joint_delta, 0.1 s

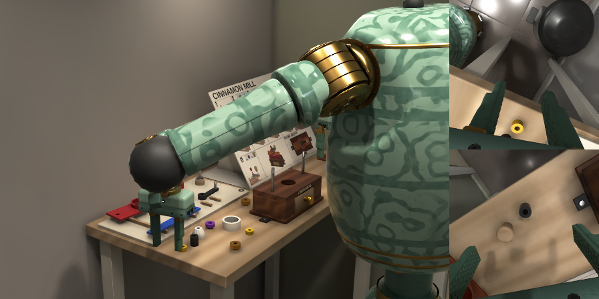R joints 58 58 -68 100 100 -100 79, 445 -332 111, 1 -1 -100, 14 99 0, 106. L joints 50 60 -70 107 91 -93 7, 398 318 64, 0 0 -100, 91 40 0, 42. Torso joints 396. Base. Camera -583 1082 697, 69 -65 -32, -69 -72 0

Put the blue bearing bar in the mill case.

R501497500494501499496500 L502496500496501498500500 B504499495
